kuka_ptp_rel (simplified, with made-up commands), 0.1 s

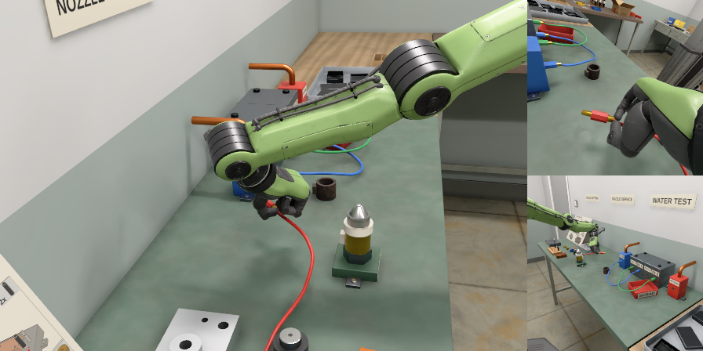R joints 50 40 21 -111 167, 371 -593 925, -11 -27 -96, -93 37 1, 0, tips 18 39 106, 19 55 107, 7 45 63, -11 43 56. Torso joints 791. Base. Camera 974 -51 1417, -65 -61 -45, -67 74 -5

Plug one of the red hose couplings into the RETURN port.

PTP_REL {A1 -0.12, A2 0.12, A3 0.13, A4 -0.09, A5 -0.13}
GRIP(0.6)
SET_base({forward -2.6, left 0.0, turn_left -0.48})
